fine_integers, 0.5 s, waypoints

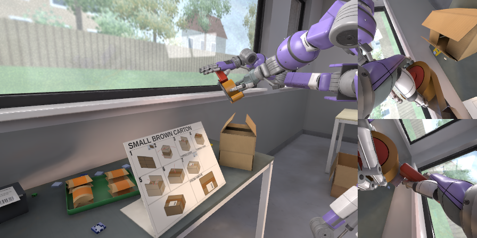R 670 -226 446, 56 -22 -80, 69 66 30, 65, tips 74 65 102, 27 142 99, 5 150 106, -17 141 102. L 581 -105 405, 89 -3 -46, 12 98 16, 96, tips 14 5 124, 23 -112 118, 6 -111 123, -12 -109 120. Base. Camera 693 877 477, 14 -97 -22, -99 -15 2
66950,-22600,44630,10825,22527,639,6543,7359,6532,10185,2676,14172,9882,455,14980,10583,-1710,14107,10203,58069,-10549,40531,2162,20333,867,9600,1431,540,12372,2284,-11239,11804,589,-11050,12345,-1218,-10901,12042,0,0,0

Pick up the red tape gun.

66602,-21546,45096,11357,22768,1239,0,3394,6579,10238,2009,4101,6653,546,3891,6828,-1041,3747,6144,57989,-11126,40461,2068,20309,658,8595,1603,-3178,12368,2019,-9744,12288,437,-9625,12456,-1244,-10567,12094,34,6,-1
